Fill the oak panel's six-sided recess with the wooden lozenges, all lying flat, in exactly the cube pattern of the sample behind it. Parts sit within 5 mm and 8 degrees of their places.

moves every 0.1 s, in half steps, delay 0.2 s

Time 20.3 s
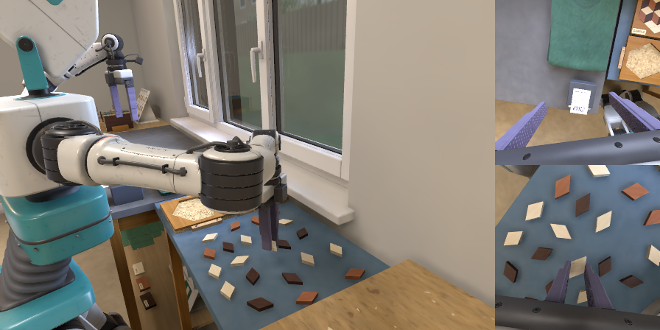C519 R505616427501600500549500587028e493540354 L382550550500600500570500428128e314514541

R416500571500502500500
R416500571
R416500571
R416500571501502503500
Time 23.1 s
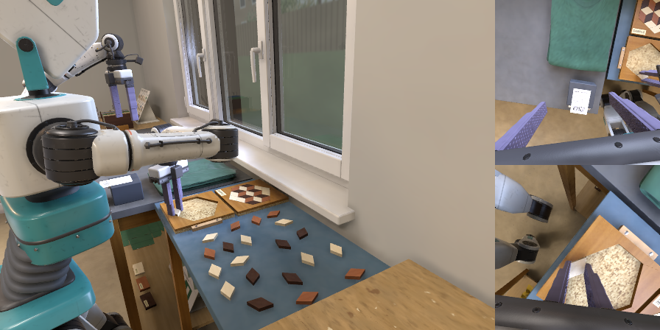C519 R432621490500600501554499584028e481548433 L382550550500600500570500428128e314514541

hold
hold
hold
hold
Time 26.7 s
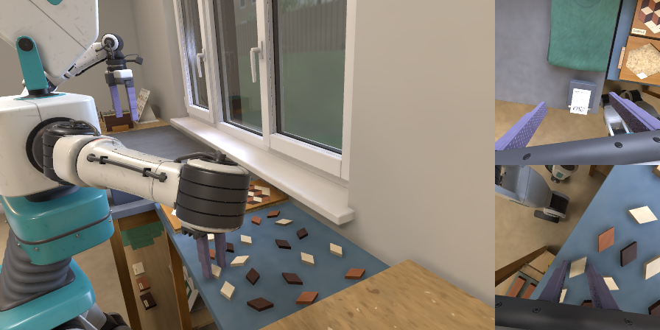C519 R472625414500600500561500579040e487541342 L382550550500600500570500428128e314513541

hold
hold
hold
hold
hold
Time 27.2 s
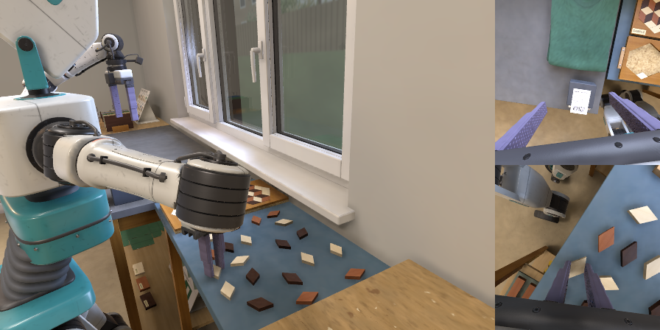C519 R472625414500600500561500579028e487541342 L382550550500600500570500428128e314513541

R498482503
R494464513
R484458533500498500500
R475462552
R466478573500496500500e545498591
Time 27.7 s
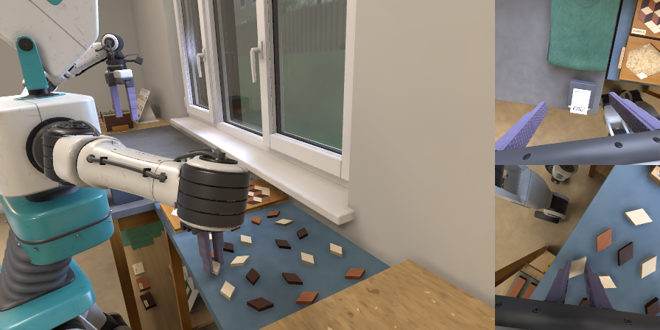C519 R472621415500600500561500579028e488540343 L382550550500600500570500428128e314513541

R461494586
R459500592500498500500
R457500593502498501500
R458500591502496501500
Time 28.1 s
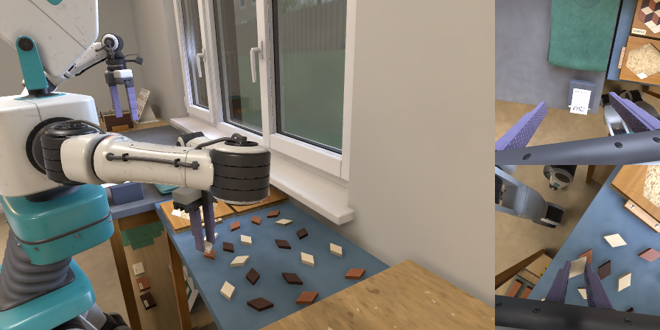C519 R465616430501600499559500581028e497541363 L382550550500600500570500428128e314513541

R458500591
R459500592502498501500
R459500592503496499500
R458500591503496499500e473500601
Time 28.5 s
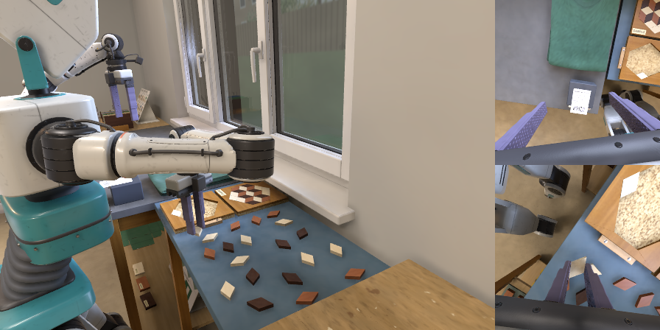C519 R455616451500600499557501582028e499544390 L382550550500600500570500428128e314513541

R459500590e468500593
R462502585502498501500e467502581
R466506573502496501500
R477508556
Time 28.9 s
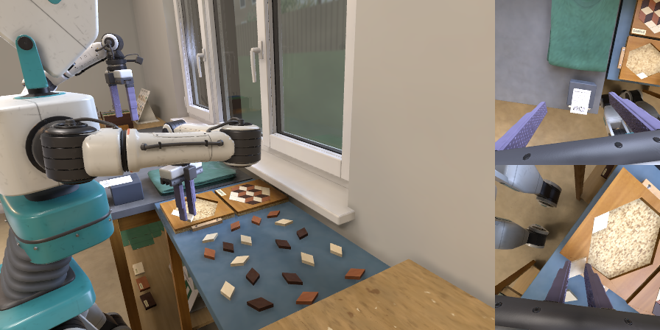C519 R446616471500600499556501583028e493544414 L382550550500600500570500428128e314513541

R484508537503498499500
R492506521
R496504510
hold
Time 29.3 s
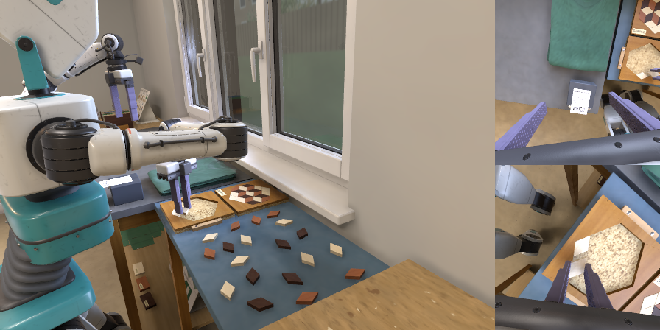C519 R440617484500600499554500584028e487545426 L382550550500600500570500428128e314513541

hold
hold
R500508500
R500516500
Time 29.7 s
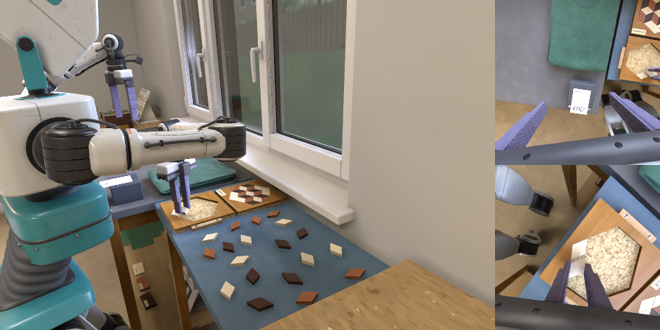C519 R439618485500600500554500584028e486546427 L382550550500600500570500428128e314513541

R500516500
R500510500
R497506498
R493502496
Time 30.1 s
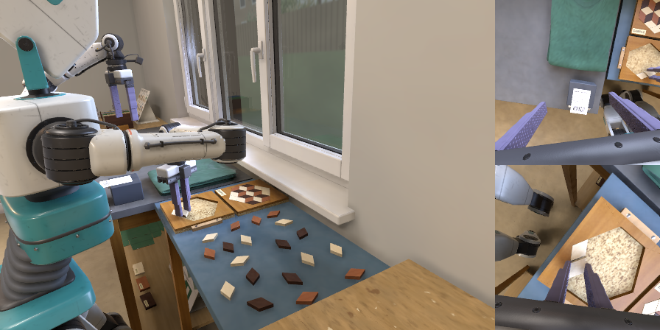C519 R439620485500600500554500584028e486547426 L382550550500600500570500428128e314513541

R497502498
R500504500500498500512
hold
hold
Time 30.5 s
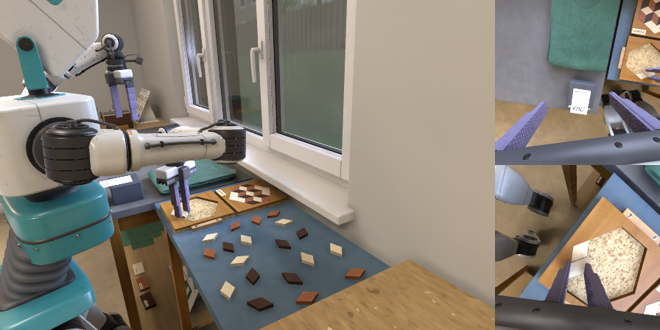C519 R439621485501600500554500584028e486547427 L382550550500600500570500428128e314513541

R500500500
hold
hold
hold
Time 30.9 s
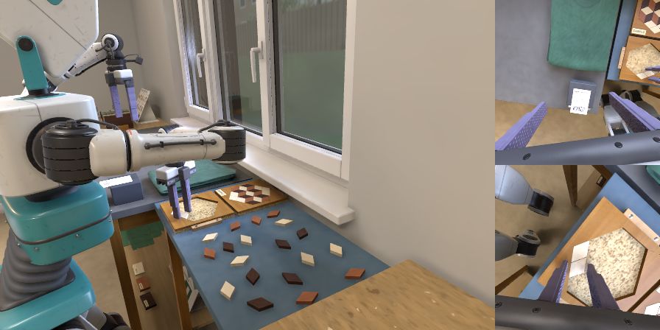C519 R439621485500600500553500585040e486548427 L382550550500600500570500428128e314513541

hold
R502482497500506500500
R506466490500512500500
R516470470500520500500
R524484449500528500500
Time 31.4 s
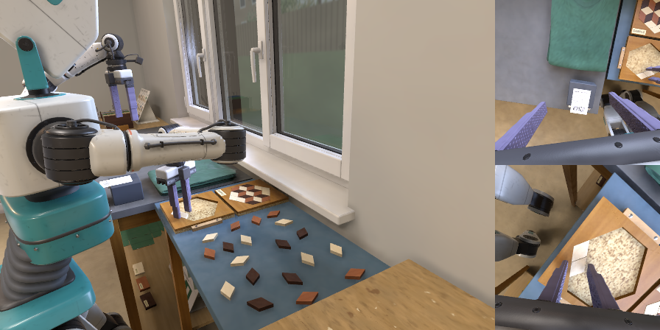C519 R439620485500600500555500584040e486547426 L382550550500600500570500428128e314513541

R534494429499534502500
R540498416499534502500
R541500410500534500500
R543502411498534499500
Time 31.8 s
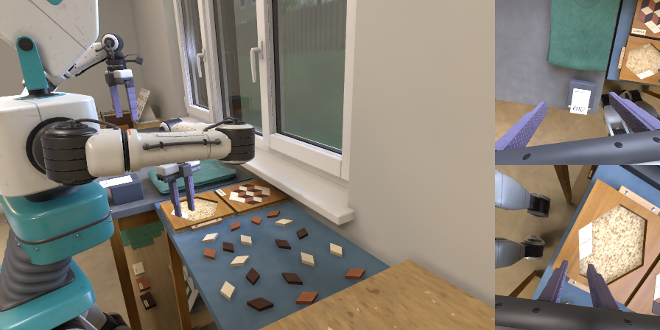C519 R444615474500600501571500571040e492545416 L382550550500600500570500428128e314513541

R543502411497534501500
R543500411497534501500
R543500411498534499500
R543500411498532499500
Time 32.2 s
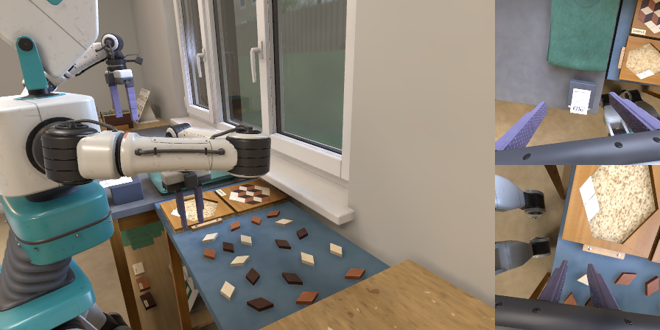C519 R454616455500600501587500550040e498545393 L382550550500600500570500428128e314514541

R543500411497532501500
R543500411497534501500
R543500411498534499500
R543502411500534500500
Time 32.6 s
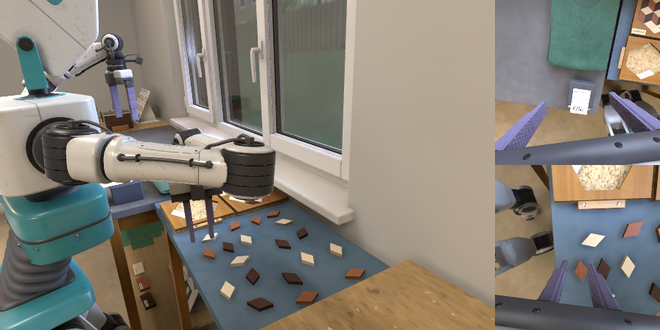C519 R463615435500600500597500526040e497544367 L382550550500600500570500428128e314514541

R543504411500534500500
R543506411498534499500
R540512416498532499500
R536518426498532499500
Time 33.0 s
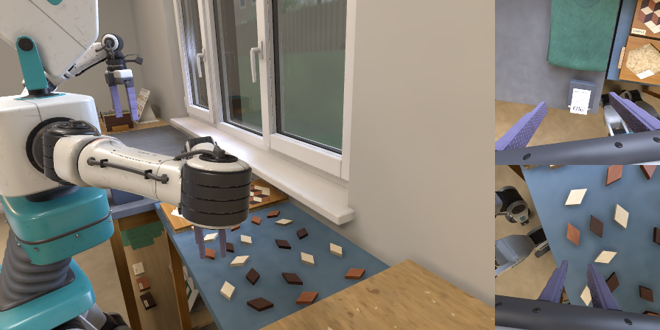C519 R473616415500600501600500499040e486540341 L382550550500600500570500428128e314514541

R527518444498526499500
R519514462499520502500
R509506482e488502485
R501502494498502499500
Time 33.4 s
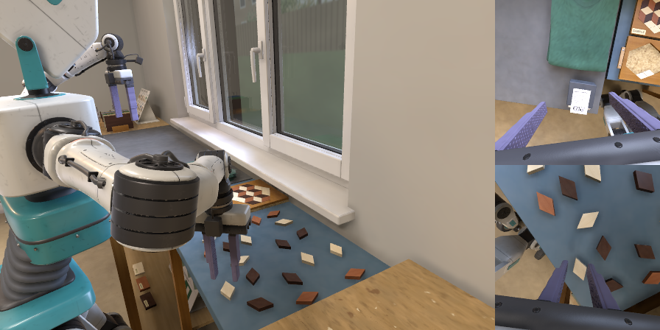C519 R481619399500600500597500476040e473535326 L382550550500600500570500428128e314513541

hold
hold
R497512501
R494522501
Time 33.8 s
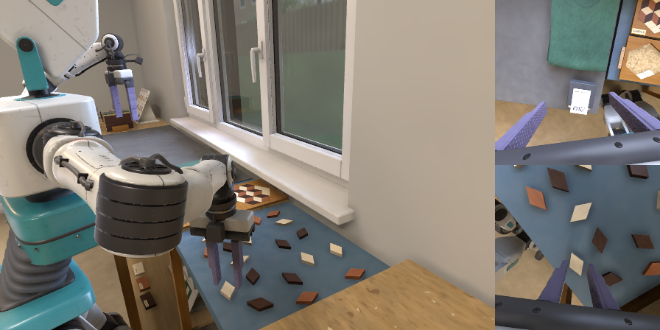C519 R482620396500600500596500472040e471536324 L382550550500600500570500428128e314514541

R497522501
R499516502
hold
hold
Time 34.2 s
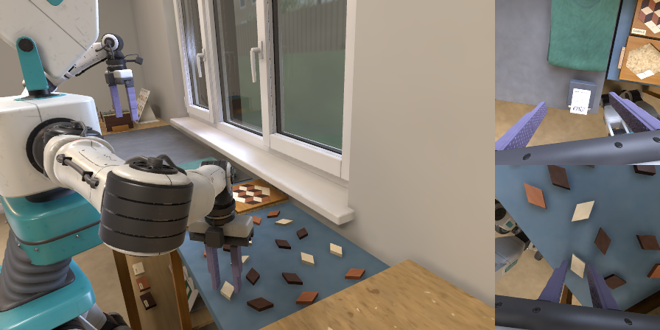C519 R481624396500600500596500472040e472536325 L382550550500600500570500428128e314514541

hold
R500500500500500500460
hold
hold
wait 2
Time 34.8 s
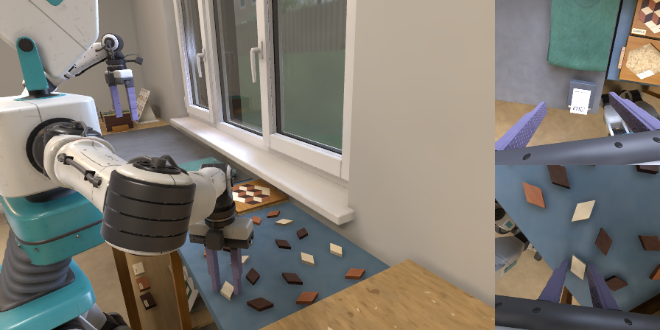C519 R481625397500600500596500472040e473536325 L382550550500600500570500428128e314514541

hold
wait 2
R500482504
R495466511
R486460531500498500500
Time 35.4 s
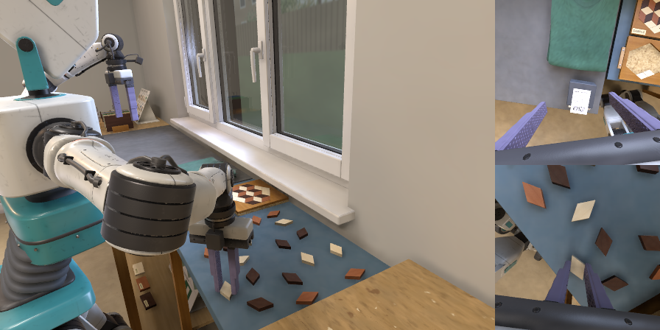C519 R481625397500600499596500472028e473536325 L382550550500600500570500428128e314514541

R475462552500494500500
R466476573500494500500
R458494587500494500500
R456500590500494500500e574514609
